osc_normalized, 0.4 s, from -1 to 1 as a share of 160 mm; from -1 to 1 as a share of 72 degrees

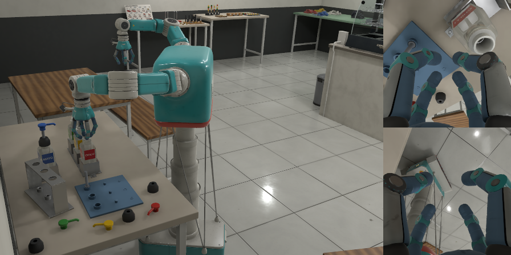R 399 -423 297, -1 0 -100, -93 -36 1, 49, tips 0 -31 123, 31 0 123, 0 31 123, -31 0 123. L 366 378 191, 0 1 -100, 59 -81 -1, 23, tips 0 18 123, 18 0 123, 0 -19 123, -19 0 123. Base. Camera -155 1731 825, 7 -92 -39, -100 -8 2

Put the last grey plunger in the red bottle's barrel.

[0.000, 0.000, 0.000, 0.000, 0.000, 0.000, 0.23, 0.000, 0.000, 0.000, 0.000, 0.000, 0.000, 0.000, 0.000, 0.000, 0.000, 0.000, 0.000, -0.129, 0.441, -0.246, 0.005, 0.003, 0.000, 0.63, 0.000, 0.000, 0.000, 0.000, 0.000, 0.000, 0.000, 0.000, 0.000, 0.000, 0.000, 0.000, 0.000, 0.000, 0.000]
